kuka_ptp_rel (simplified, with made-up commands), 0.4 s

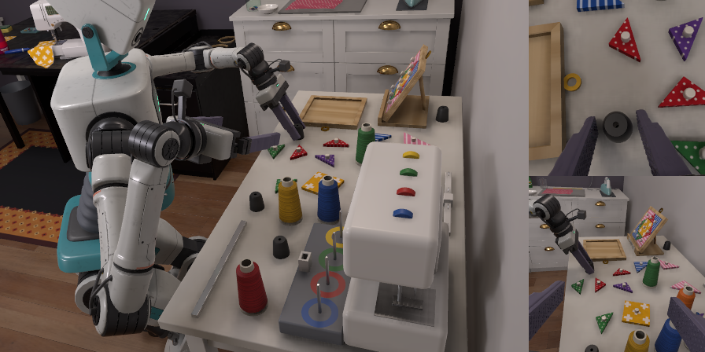R joints -11 57 71 138 -59 86 -1, 315 -280 257, 64 66 -40, 69 -72 -7, 128. L joints 73 37 -69 110 -116 82 36, 523 81 22, 40 -25 -88, -54 -84 0, 49. Torso joints 222. Base. Camera 204 -1098 703, 14 81 -56, 97 -24 -11

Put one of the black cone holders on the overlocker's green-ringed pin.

L: PTP_REL {A1 0.19, A2 -0.03, A3 0.13, A4 0.00, A5 0.21, A6 0.21, A7 0.00}
L: GRIP(26.5)
